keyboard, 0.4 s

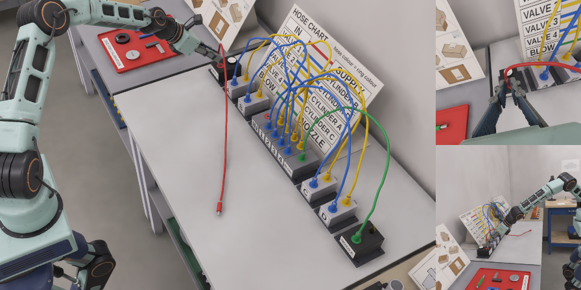R -9 1019 1261, 63 70 33, 45 0 -89, 12. Base. Camera 1121, 0 76 65, 100 0 0

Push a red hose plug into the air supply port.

> d3 f2 w1 x12
